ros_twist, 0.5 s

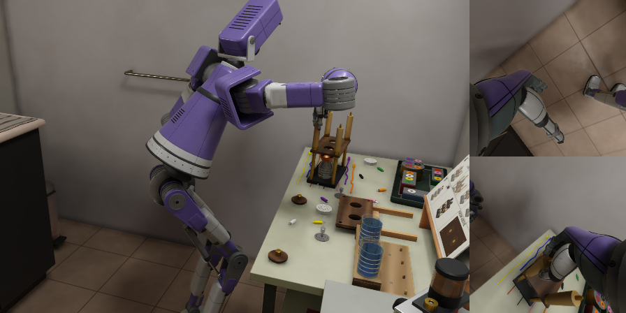R 422 -106 1014, -1 0 -100, 42 91 0, 32, tips 15 23 124, 24 70 125, 6 71 125, -10 40 66. L 17 366 485, -53 -61 -59, -30 -52 80, 96, tips 15 12 123, 21 -106 124, 4 -106 125, -13 -107 122. Base. Camera -553 -1482 1512, 38 85 -37, 92 -39 5

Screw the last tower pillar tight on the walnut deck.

right_twist: {linear: {x: -0.001, y: 0.000, z: 0.000}, angular: {x: 0.01, y: -0.01, z: 1.84}}
right_gripper: {position: 0.033}
right_thumb: {thumb_x: 0.000, thumb_y: 0.000, thumb_z: 0.000}
right_index: {index_x: 0.000, index_y: 0.000, index_z: 0.000}
right_middle: {middle_x: 0.000, middle_y: 0.000, middle_z: 0.000}
right_ring: {ring_x: 0.000, ring_y: 0.000, ring_z: 0.000}
left_twist: {linear: {x: 0.000, y: 0.000, z: 0.000}, angular: {x: 0.00, y: 0.00, z: 0.00}}
left_gripper: {position: 0.096}
left_thumb: {thumb_x: 0.000, thumb_y: 0.000, thumb_z: 0.000}
left_index: {index_x: 0.000, index_y: 0.000, index_z: 0.000}
left_middle: {middle_x: 0.000, middle_y: 0.000, middle_z: 0.000}
left_ring: {ring_x: 0.000, ring_y: 0.000, ring_z: 0.000}
cmd_vel: {linear: {x: 0.000, y: 0.000}, angular: {z: 0.000}}
